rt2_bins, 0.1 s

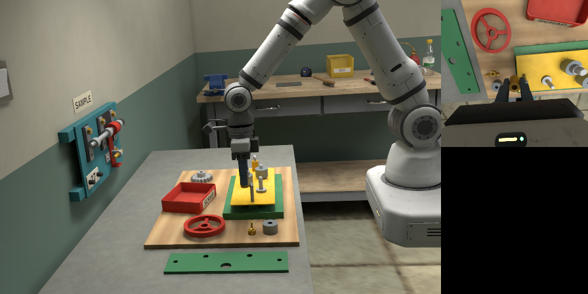R 512 64 139, -1 0 -100, 3 -100 0, 21. Base. Camera 389 1242 589, 15 -95 -29, -99 -13 -8

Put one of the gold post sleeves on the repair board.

0 131 135 113 128 128 128 255 128 128 128
